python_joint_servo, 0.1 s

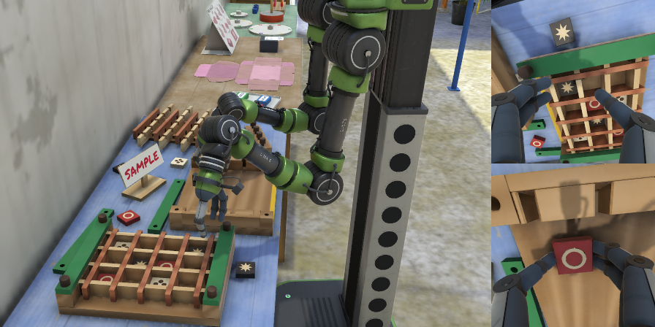R joints -27 -6 119 -21 -81 -147, 437 -79 50, -3 1 -100, -99 15 3, 43, tips 0 -29 144, 12 31 146, -12 31 146. L joints 18 4 128 -28 -100 -146, 438 391 155, 0 0 -100, 43 90 0, 59, tips 0 39 145, 12 -38 146, -12 -38 146. Torso joints 630. Base. Camera 410 1507 914, -5 -88 -47, -100 5 1
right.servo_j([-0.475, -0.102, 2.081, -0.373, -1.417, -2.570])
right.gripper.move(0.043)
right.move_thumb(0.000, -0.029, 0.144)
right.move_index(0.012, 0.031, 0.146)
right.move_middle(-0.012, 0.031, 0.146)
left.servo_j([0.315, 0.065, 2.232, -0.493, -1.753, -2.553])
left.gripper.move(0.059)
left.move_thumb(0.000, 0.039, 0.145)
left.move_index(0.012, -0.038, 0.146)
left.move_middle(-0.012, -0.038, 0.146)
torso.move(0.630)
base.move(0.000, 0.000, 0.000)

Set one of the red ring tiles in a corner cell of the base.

right.servo_j([-0.472, -0.102, 2.074, -0.372, -1.409, -2.569])
right.gripper.move(0.028)
right.move_thumb(0.000, 0.002, 0.131)
right.move_index(0.012, 0.003, 0.137)
right.move_middle(-0.012, 0.003, 0.137)
left.move_index(0.012, -0.038, 0.147)
left.move_middle(-0.012, -0.038, 0.147)
